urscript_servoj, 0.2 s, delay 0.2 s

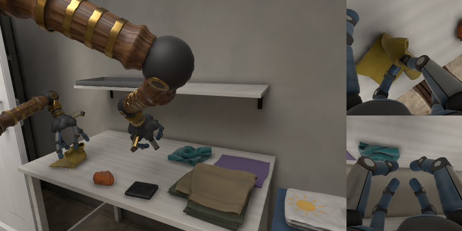R joints 68 66 -124 111 12 -48 25, 691 -264 161, 66 12 -74, 39 79 47, 40, tips 0 -30 179, 30 0 179, 0 30 179, -30 0 179. L joints 13 6 -10 99 22 -99 109, 607 168 94, 10 -35 -93, 27 -89 37, 4, tips 0 1 177, 116 0 177, 0 -23 176, -115 0 177. Torso joints 543. Base. Camera -153 -836 545, 85 46 -25, 47 -88 -3
servoj([1.1787, 1.1571, -2.1571, 1.9390, 0.2023, -0.8304, 0.4319]) # right
rq_move(202) # right
set_thumb([0.000, -0.030, 0.179]) # right
set_index([0.030, 0.000, 0.179]) # right
set_middle([0.000, 0.030, 0.179]) # right
set_ring([-0.030, 0.000, 0.179]) # right
servoj([0.2212, 0.1030, -0.1802, 1.7353, 0.3889, -1.7286, 1.9053]) # left
rq_move(249) # left
set_thumb([0.000, 0.001, 0.177]) # left
set_index([0.116, 0.000, 0.177]) # left
set_middle([0.000, -0.023, 0.176]) # left
set_ring([-0.115, 0.000, 0.177]) # left
set_torso([0.543])
set_base([0.000, 0.000, 0.0000])

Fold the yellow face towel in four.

servoj([0.2837, 0.0734, -0.1167, 1.7068, 0.5297, -1.6938, 1.7860]) # left
rq_move(255) # left
set_thumb([0.000, -0.010, 0.170]) # left
set_middle([0.000, -0.008, 0.169]) # left
set_base([0.000, 0.000, 0.0001])
